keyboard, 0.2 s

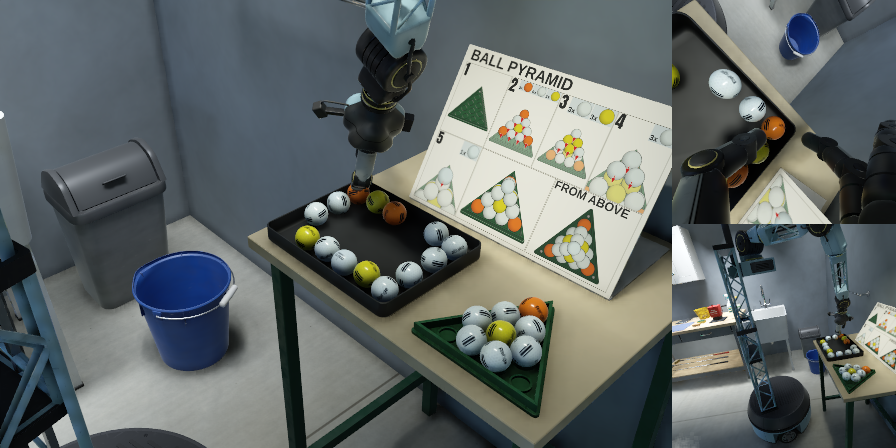R 25 647 1145, -16 90 41, 11 -39 91, 47, tips 0 -36 176, 30 122 160, 0 34 178, -30 125 157. Camera 736, -2 56 83, 100 3 0

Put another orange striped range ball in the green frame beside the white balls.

> a1 f1 w1
